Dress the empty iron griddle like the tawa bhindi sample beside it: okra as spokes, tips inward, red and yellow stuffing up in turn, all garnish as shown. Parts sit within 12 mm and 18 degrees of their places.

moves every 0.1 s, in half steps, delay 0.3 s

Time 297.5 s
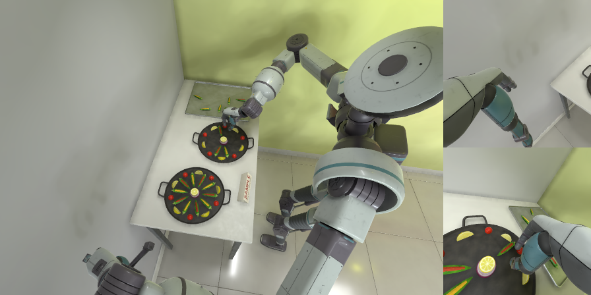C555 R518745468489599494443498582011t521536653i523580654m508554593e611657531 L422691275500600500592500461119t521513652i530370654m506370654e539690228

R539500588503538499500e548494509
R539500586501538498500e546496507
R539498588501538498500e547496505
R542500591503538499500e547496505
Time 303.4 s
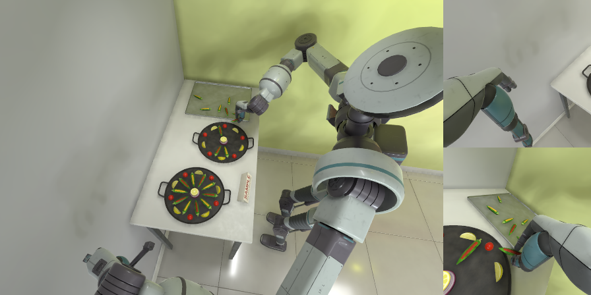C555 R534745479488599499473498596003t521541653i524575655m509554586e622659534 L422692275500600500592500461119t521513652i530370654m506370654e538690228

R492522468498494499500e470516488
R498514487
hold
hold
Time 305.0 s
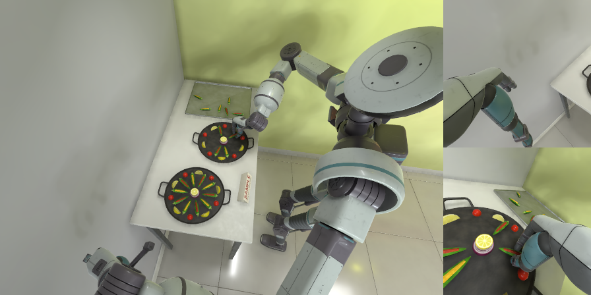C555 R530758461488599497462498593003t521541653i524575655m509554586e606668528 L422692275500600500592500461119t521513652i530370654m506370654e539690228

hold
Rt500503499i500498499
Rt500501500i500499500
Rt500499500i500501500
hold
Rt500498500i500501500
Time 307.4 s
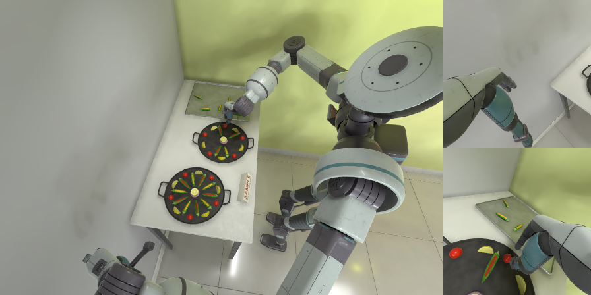C555 R515745482488599499484499599011t521536653i523580655m509554592e607659529 L422692275500600500592500461119t521513652i530370654m506370654e539690228

R439502585502540501500e454506481
R439502583502540501500e449508477
R436502586502540501500e445510474
R435498588502538501500e440510470
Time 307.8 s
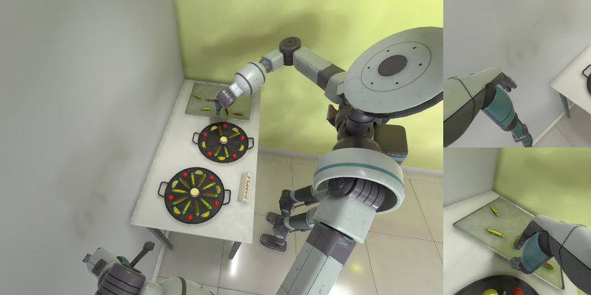C555 R501745500488599502512499599011t521536653i523580655m509555593e599660527 L422692275500600500592500461119t521513652i530370654m506370654e539690228

R433500590502536501500e436510464
R432500592502534501500e429510458
R432500592502530501500e427510453
R439504585504526501500e428512449
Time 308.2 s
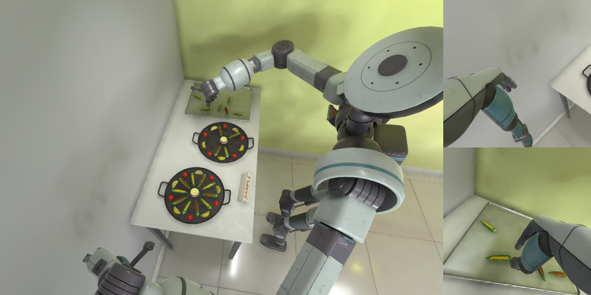C555 R488745518490599505539499592011t521536653i523580655m509555593e588662521 L422692275500600500592500461119t521513652i530370654m506370654e539690228

R453514567504518501500
R466518546504510501500
R484516524504504501500
hold
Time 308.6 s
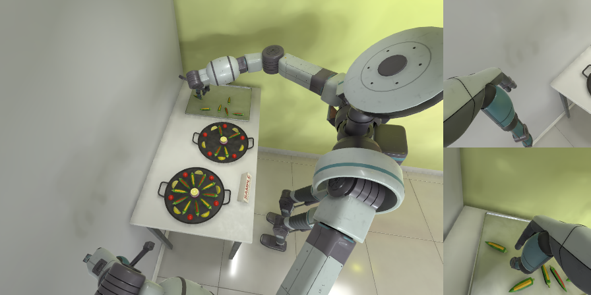C555 R474746537492599507559499581011t521536653i523580655m509555593e573664512 L422692275500600500592500461119t521513652i530370654m506370654e539690228

hold
hold
R500502500500500500500
hold
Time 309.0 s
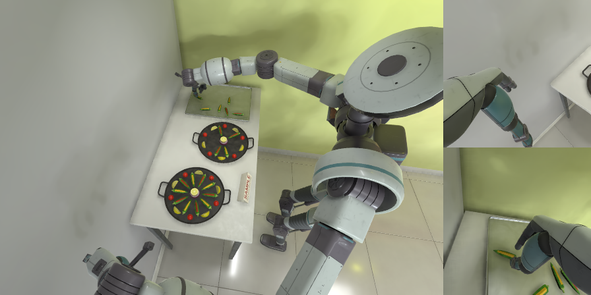C555 R470748543492599509563498578011t521536653i523580655m509555593e567666506 L422692275500600500592500461119t521513652i530370654m506370654e538690228

R499504504t500497500i499503500
R497510510
R497520516
R496528518i500501500
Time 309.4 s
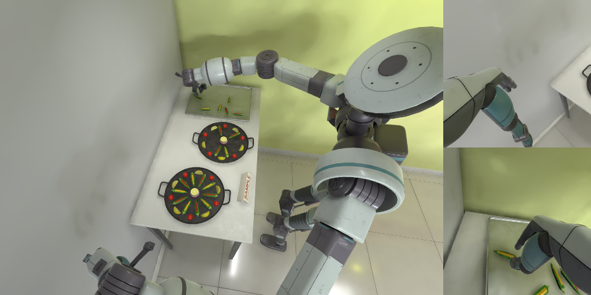C555 R470748543492599509563498578011t521536653i523580655m509555593e567666506 L422692275500600500592500461119t521513652i530370654m506370654e539690228

R498532514
R499532504500498500500
R498528499
R500522500
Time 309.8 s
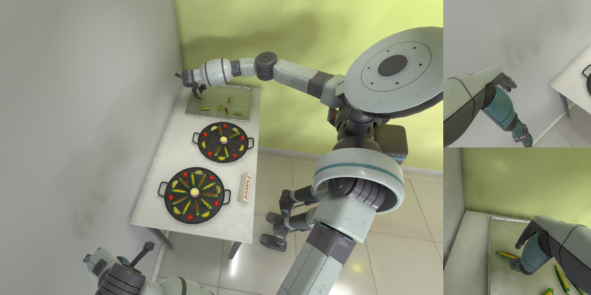C555 R469751546492599509563498578016t521533653i523583655m509555593e566668504 L422692275500600500592500461119t521513652i530370654m506370654e539690228

R500518500
R502514501
R500508500
hold
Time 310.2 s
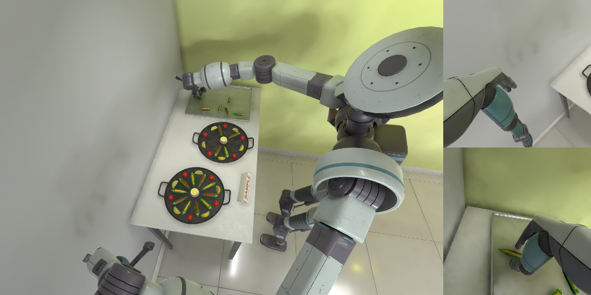C555 R469757546492599509562498578015t521533653i523583655m509555593e565672502 L422692275500600500592500461119t521513652i530370654m506370654e539690228

R500508500
hold
hold
Rt500503500i500496500
R499506502t500505500i500495500
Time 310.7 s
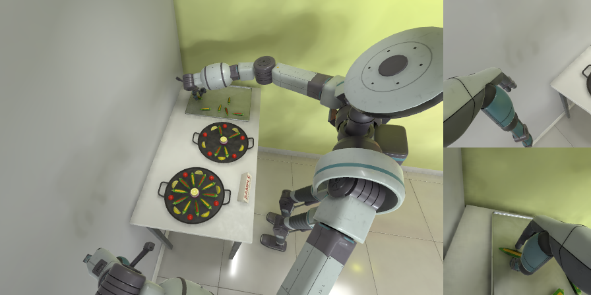C555 R469758546491599508562499578015t521534653i523583655m509555593e565673502 L422692275500600500592500461119t521513652i530370654m506370654e539690228

Ri500495500
Rt500505500i501495500
Rt501506500i501495500
Ri501495500
Rt500507500i500495500
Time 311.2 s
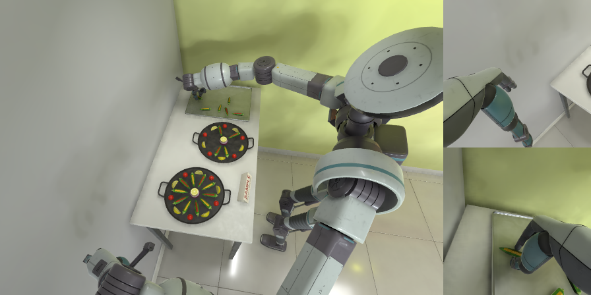C555 R468758546491599508562499578010t521536654i523578655m509555593e565673502 L422692275500600500592500461119t521513652i530370654m506370654e539690228

Rt500504499i500498499
Rt500505498i500497498m500500497
Rm500499496
R502504501t501507498i501495499m500500496
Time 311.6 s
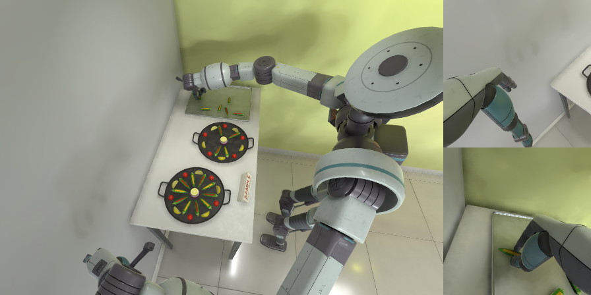C555 R468758546491599508562499578005t521539654i524574656m509555593e565673502 L422692275500600500592500461119t521513652i530370654m506370654e539690228

R502502501t501507499m500500496
R501494503
R501482503e502482507
R504462493502498501500
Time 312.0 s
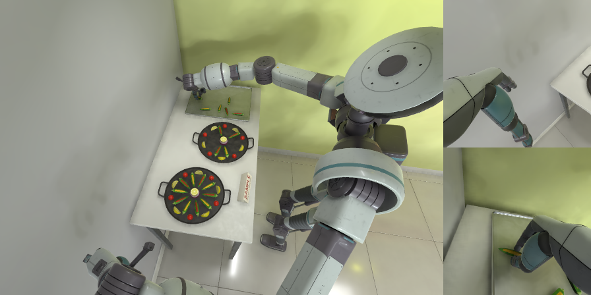C555 R469758546491599508562499578004t521540653i524574655m509554589e565673502 L422692275500600500592500461119t521513652i530370654m506370654e539690228

R513442481500494500500
R526440460500484500500
R540456442500474500500
R548480431498466499500e574474556
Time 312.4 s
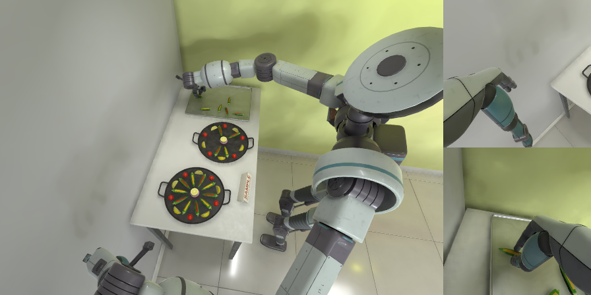C555 R469753545491599509562498579004t521540654i524574655m509555586e566670504 L422692275500600500592500461119t521513652i530370654m506370654e538690228

R548494431498462499500e569478548
R541500438498462499500
R536502440499462497500
R534502446499462497500
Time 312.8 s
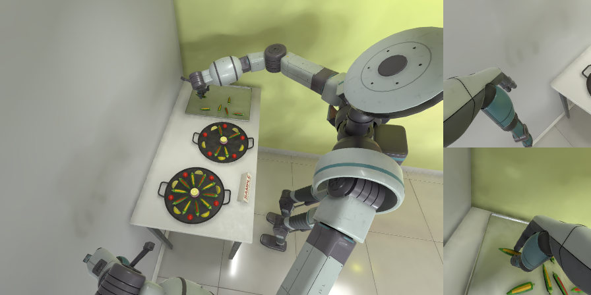C555 R477745534489599508545498589004t521540654i524574655m509555586e579663516 L422692275500600500592500460119t521513652i530370654m506370654e539690228

R534500448498462499500
R535502450498462499500e551488525
R533502452498462499500e548486522
R531502451498462499500e546488519
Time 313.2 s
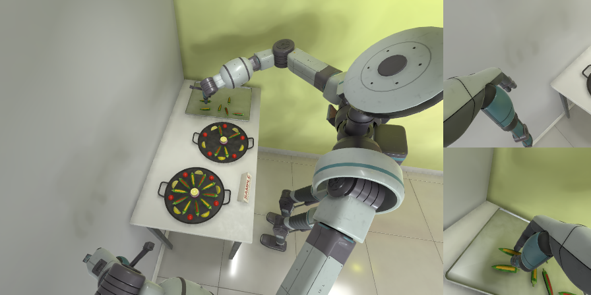C555 R485745522488599505519497598004t521540654i524574655m509555586e591660523 L422692275500600500592500461119t521513652i530370654m506370654e539690228

R531500451498462499500e547490517
R531500451498462499500e545492517
R530500453498462499500e545494517
R532502454498462499500e546494515
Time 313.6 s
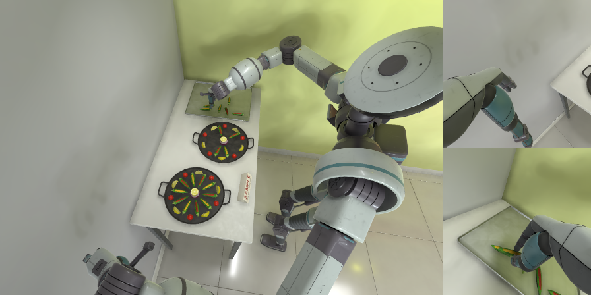C555 R492745511488599502492497600004t521540654i524574655m509555586e600658527 L422692275500600500592500461119t521513652i530370654m506370654e539690228

R532500454498462499500
R530498453497464501500
R533504452498464499500
R533502450500462500500
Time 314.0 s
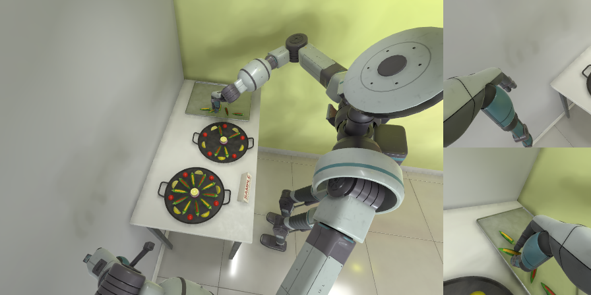C555 R499746501488599498465498594004t521540654i524574655m509555586e609657531 L422692275500600500592500461119t521513652i530370654m506370654e539691228

R534500448500462500500e539492509
R535500444497462501500e537490508
R538498441497462501500
R541504438498464499500
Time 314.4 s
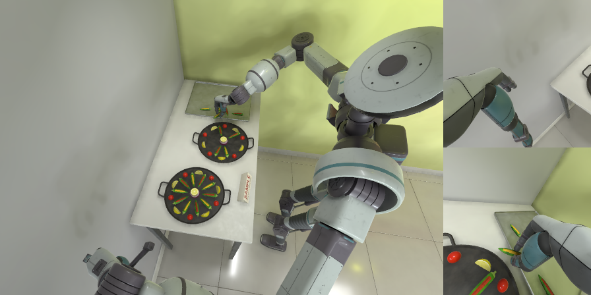C555 R505746491489599495441498581004t521540654i524574655m509555586e618656533 L422692275500600500592500461119t521513652i530370654m506370654e539690228

R542504436500466500500
R539514439498470499500
R531526451498478499500e508506501
R518524470498488499500
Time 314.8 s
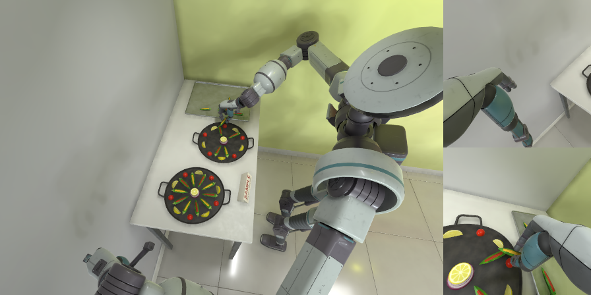C555 R514746479491599492422498563004t521540654i524574655m509555586e625655535 L422692275500600500592500461119t521513652i530370654m506370654e539690228

R507512485
hold
hold
hold
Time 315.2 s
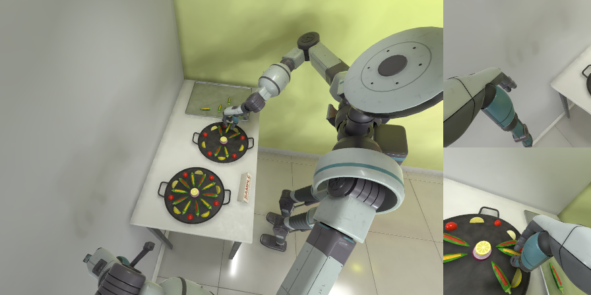C555 R520750470492599491414498552004t521540654i524574655m509555586e627657535 L422692275500600500592500461119t521513652i530370654m506370654e539690228

R501510504500502500500
R502522507
R503530505500502500500
R501530503
R500526500
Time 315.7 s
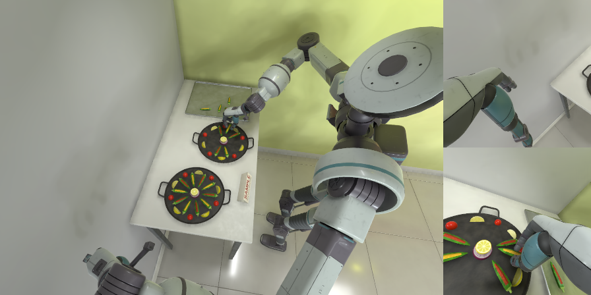C555 R520751470492599491415498552004t521540654i524574655m509555586e627657535 L422692275500600500592500461119t521513652i530370654m506370654e539690228

R500522500
R500516500
R500512500
hold
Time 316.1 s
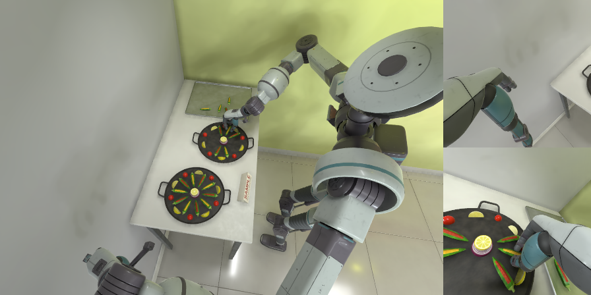C555 R520757470492599491415498553004t521540654i524574655m509555586e627660534 L422692275500600500592500461119t521513652i530370654m506370654e539690228

hold
hold
hold
hold
R500500500
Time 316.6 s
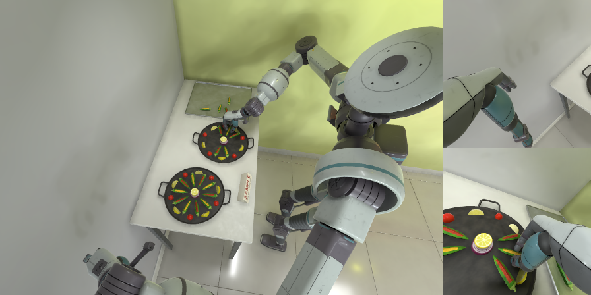C555 R520758470492599491415498553004t521540654i524574655m509555586e626661534 L422692275500600500592500461119t521513652i530370654m506370654e539690228

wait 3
Rt500504499m500500499
Rt500502500i500498500
Rt500499500i500501500m500500501
Rm500500501
Rt500499500
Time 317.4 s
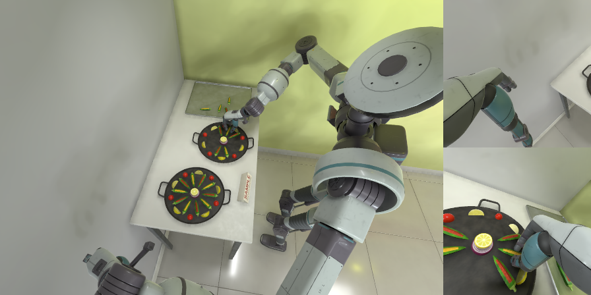C555 R520758470492599491415498553004t521540654i524574655m509555586e627661534 L422692275500600500592500461119t521513652i530370654m506370654e539690228

Rt500499500i500501500
Rt500497500i499502500
Rt500494500i499505500m500500501
Rm500500503
Rt501496499m500499504
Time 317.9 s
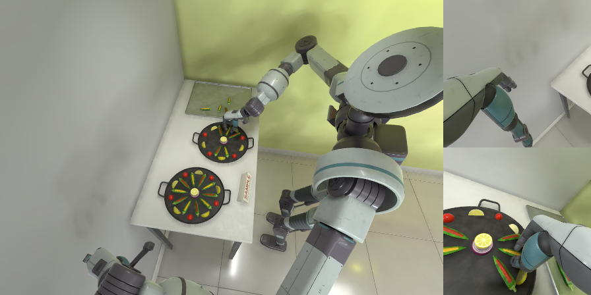C555 R520758470492599491415498553006t521539654i524576655m509555587e627661534 L422692275500600500592500461119t521513652i530370654m506370654e539690228

Ri500500499m500500503
R500488500t501500500m500500503
R499472502t500502500
R499452515500498500500t500503500
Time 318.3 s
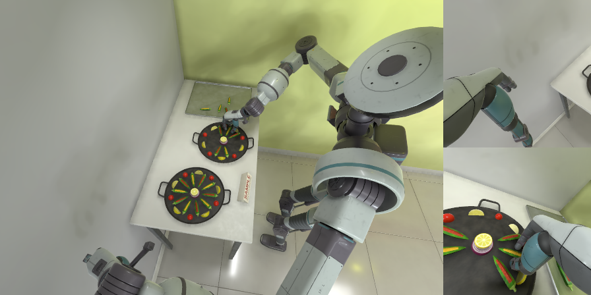C555 R520758470492599491415498553013t521534653i523580655m509554590e627661534 L422692275500600500592500461119t521513652i530370654m506370654e539690228

R500440534500492500500
R501446561500482500500e565458508
R502468585500470500500e575456508
R501488595498464499500e572466505
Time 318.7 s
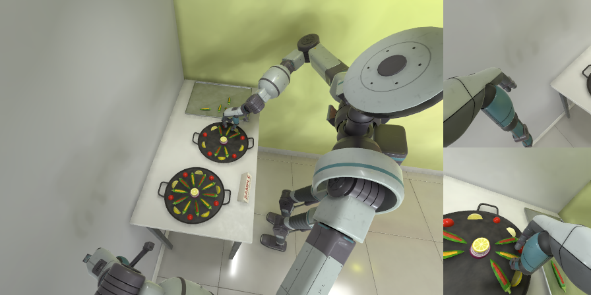C555 R520752472492599491415498552011t522535653i523580654m509554592e629659535 L422692275500600500592500461119t521513652i530370654m506370654e539690228

R500498590498462499500
R499498586500460500500
R500500584500460500500
R501500582500464500500
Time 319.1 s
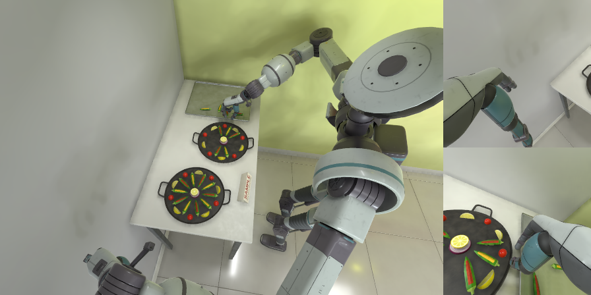C555 R520746489495599489405499533011t522536653i523580654m509554592e642651536 L422692275500600500592500461119t521513652i530370654m506370654e539691228

R499500582499470502500
R499506573499474502500
R499516561500480500500e494494500
R499518542500488500500e489498501
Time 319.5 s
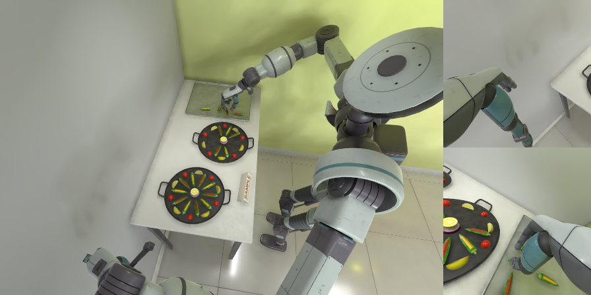C555 R520746506498599488400499506011t522536653i523580654m509554592e649648536 L422692275500600500592500461119t521513652i530370654m506370654e538691228

R500510521
hold
hold
hold
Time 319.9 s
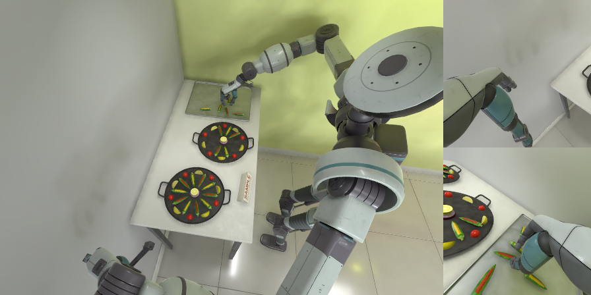C555 R519748517499599488400498494011t522536653i523580654m509554592e649647536 L422692275500600500592500461119t521513652i530370654m506370654e539690228

hold
hold
R500502500
hold
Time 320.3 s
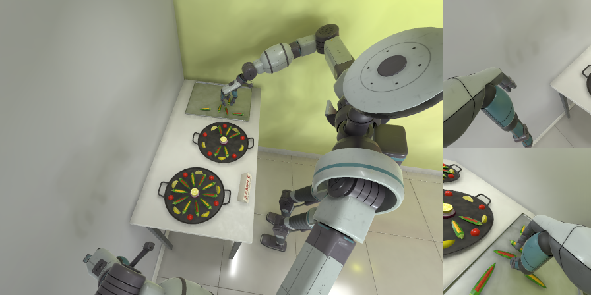C555 R519748517499599488400498494011t522536653i523580654m509554592e649647536 L422692275500600500592500461119t521513652i530370654m506370654e538690228

hold
hold
R496506494501498498500t500497500i500504500
R490514486
R488522486500496500500
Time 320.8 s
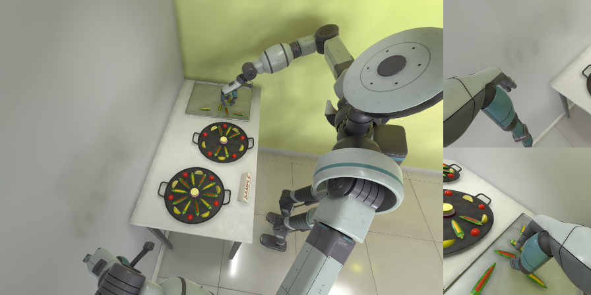C555 R520748517499599488400498494011t522536653i523580654m509554592e649647536 L422692275500600500592500461119t521513652i530370654m506370654e538691228

R489528488
R494530492
R499530496
R502526501
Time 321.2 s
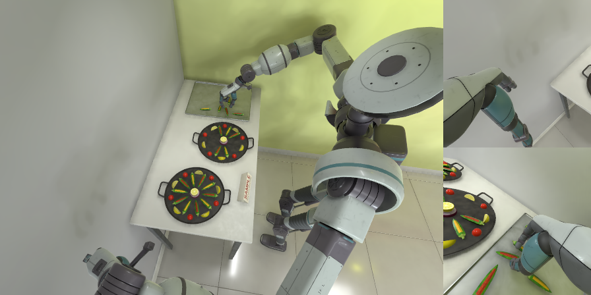C555 R518752515499599488400499492015t521533653i523583654m509554593e646647537 L422692275500600500592500461119t521513652i530370654m506370654e538690228

R502522501
R500514500
R498510499
hold
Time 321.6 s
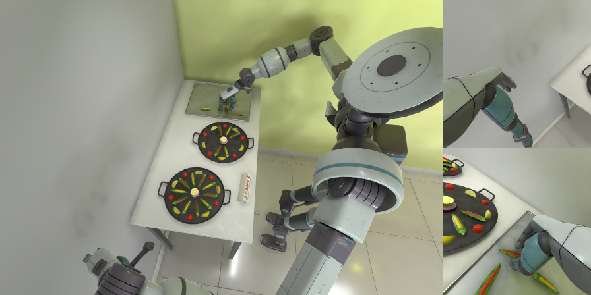C555 R518758514499599488400498492015t521533653i523583654m509554593e643650536 L422692275500600500592500461119t521513652i530370654m506370654e538690228

hold
hold
hold
Rt500504500i500499500
Rt500505500i500497500
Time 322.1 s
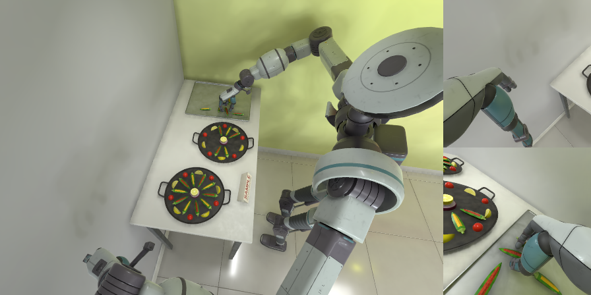C555 R517759514499599488400499492016t522533653i523583654m509554593e642650536 L422692275500600500592500461119t521513652i530370654m506370654e538690228

Rt500505500
Rt500505500i500497500
Rt500504500i500497500
Rt500504500i500497501
Rt500505500i500497501
Rt500505500i501496500
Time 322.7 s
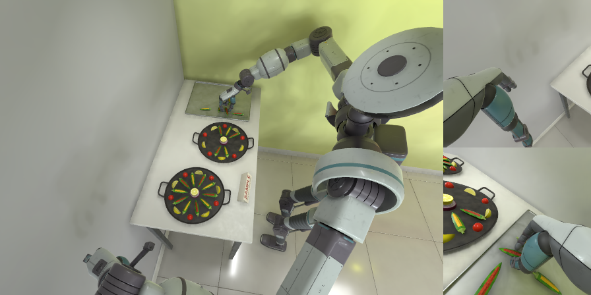C555 R517759514500599488400499492010t522537653i523580654m509554593e642650536 L422692275500600500592500461119t521513652i530370654m506370654e538691228

Rt500505500i501493500
Rt500502499i500497499
Rt500504498i500496498m500500498
Rm500500496
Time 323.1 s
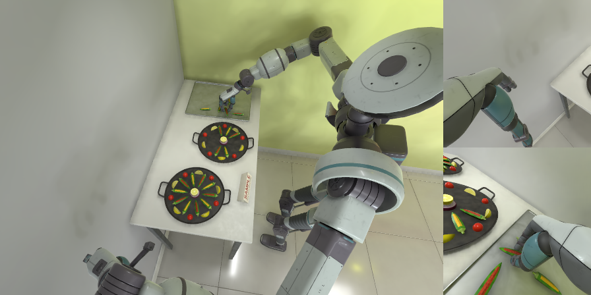C555 R517759514499599488400499492005t522541654i524577655m509554593e642650536 L422692275500600500592500461119t521513652i530370654m506370654e538691228

R502494501t500506499i500495499
R502480501m500500496e506488500
R496458492500498500500
R490440480500494500500
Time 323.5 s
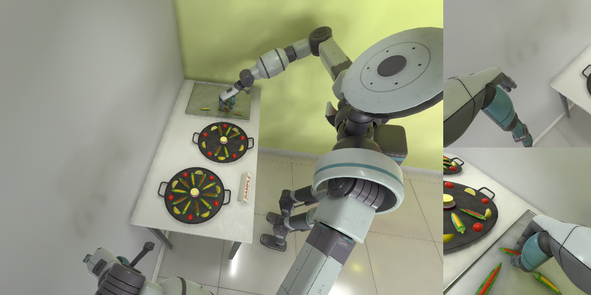C555 R517759514500599488400499492004t522541653i524575654m509554590e642650536 L422692275500600500592500461119t521513652i530370654m506370654e538691228

R481444460500484500500
R471458440500474500500
R466478430498466499500
R465492434498464499500e442502498
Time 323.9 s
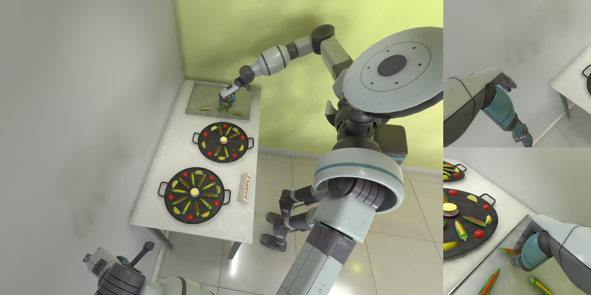C555 R516750512500599488401498489003t521541654i524575655m509554587e644648537 L422692275500600500592500461119t521513652i530370654m506370654e538690228

R467498439500464500500
R470500442500464500500
R474500445500462500500
R475500448498462499500
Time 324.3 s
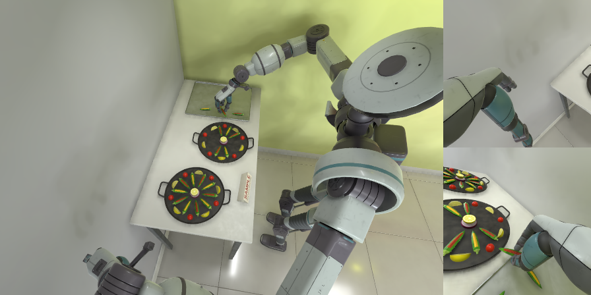C555 R510746498503599488406498466003t521541654i524575655m509554587e636647536 L422692275500600500592500461119t521513652i530370654m506370654e538690228

R475500448498464499500e442514490
R474502450500464500500e441512487
R475500448500464500500e439512487
R475502448500464500500e438516484
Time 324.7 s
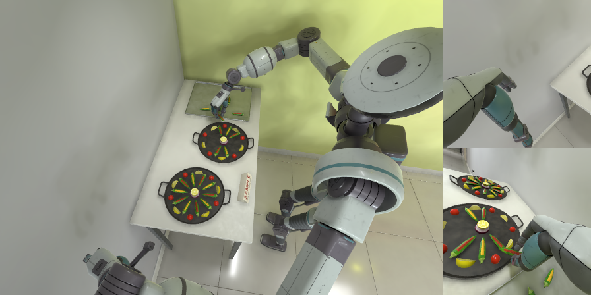C555 R505745487506599489419498442003t521541654i524575655m509554587e624650535 L422692275500600500592500461119t521513652i530370654m506370654e538690228

R476502446498464499500e437516481
R473496447500464500500
R472502445501464498500
R471504440501464498500
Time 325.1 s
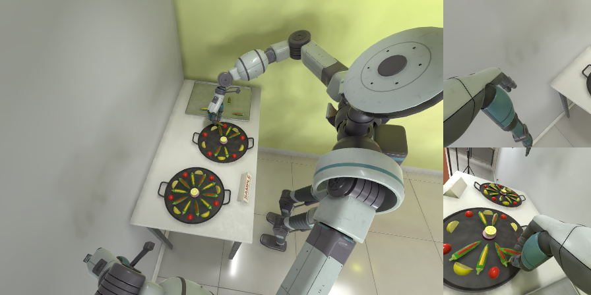C555 R500746476508599491436498423003t521541654i524575655m509554587e612653532 L422692275500600500592500461119t521513652i530370654m506370654e539690228

R469502435500464500500e426512470
R467504433500466500500e423510465
R472512438500472500500e431514465
R476520450500480500500e447518470
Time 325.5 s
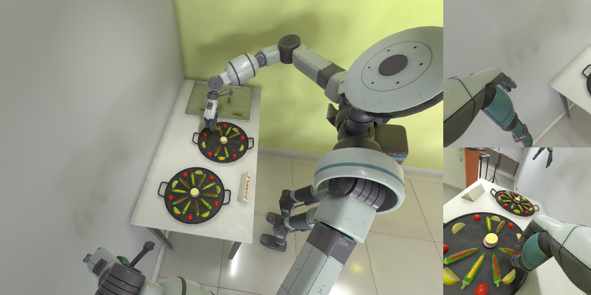C555 R494746464511599494459499409003t521541654i524575655m509554587e598656527 L422692275500600500592500461119t521513652i530370654m506370654e539690228

R487524468500488500500e465516478
R494514485
hold
hold
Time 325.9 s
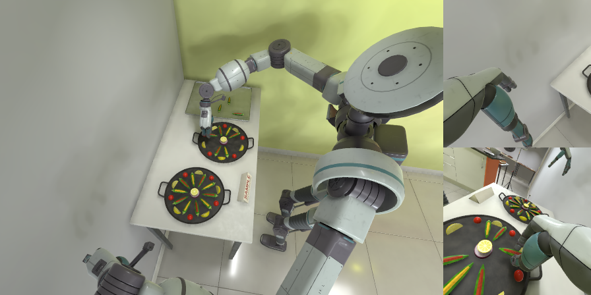C555 R489749452512599496476499403003t521541654i524575655m509554587e584659520 L422692275500600500592500461119t521513652i530370654m506370654e538690228

hold
R499510502500502500500
R499522504500504500500
R501530504
